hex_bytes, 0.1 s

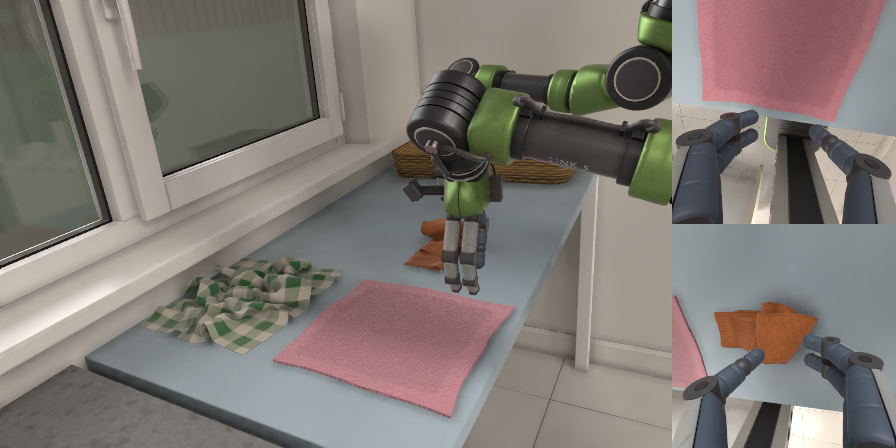R 194 351 1053, -12 98 -18, 52 21 83, 42, tips 0 -30 145, 12 29 147, -12 30 146. L 144 334 656, 0 100 0, 47 0 89, 56, tips 0 37 146, 12 -36 146, -12 -36 147. Base. Camera 1231, -4 35 94, 99 12 0

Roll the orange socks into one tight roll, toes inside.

7E283087F81E83A8F5AA28008008008008008008008008008008008008008008008E2800800800800800800800800800800800800
